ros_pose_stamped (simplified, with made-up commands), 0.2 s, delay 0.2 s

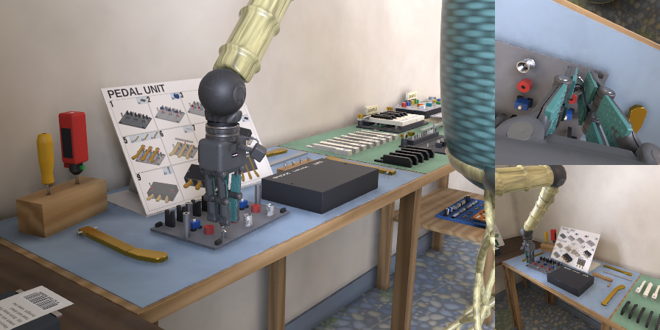R 594 47 59, 0 0 -100, -7 100 0, 14. Camera -124 826 432, 62 -74 -26, -76 -65 0
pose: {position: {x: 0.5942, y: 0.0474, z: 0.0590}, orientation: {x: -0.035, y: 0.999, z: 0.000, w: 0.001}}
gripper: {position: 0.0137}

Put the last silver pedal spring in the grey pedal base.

pose: {position: {x: 0.5940, y: 0.0479, z: 0.0495}, orientation: {x: -0.035, y: 0.999, z: 0.000, w: 0.001}}
gripper: {position: 0.0100}
